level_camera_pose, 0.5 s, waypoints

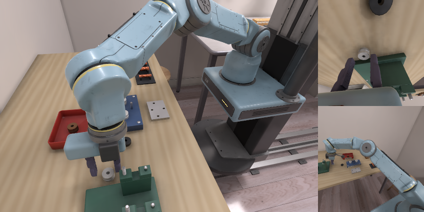R -81 351 215, 4 99 -17, 98 0 22, 37. Base. Camera 384, 2 64 77, 100 -4 0
R480588304504599483598500522037 B500500500

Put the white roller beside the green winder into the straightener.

R479592304504599484598500522037
